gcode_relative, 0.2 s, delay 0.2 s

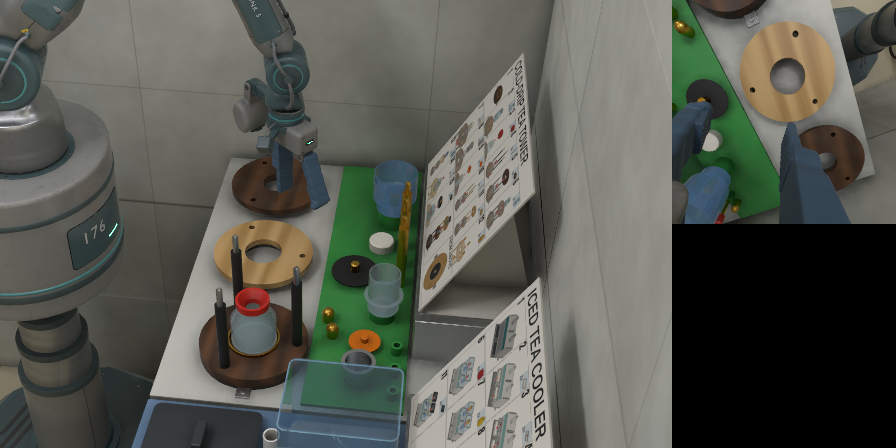R 424 229 134, -1 -1 -100, -92 38 0, 80. Base. Camera 1070 -1076 1213, -30 72 -63, 92 40 2

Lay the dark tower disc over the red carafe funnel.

G91 G1 X-20.3 Y37.4 Z-18.4 A0.1 B0.3 C2.7 S80.4
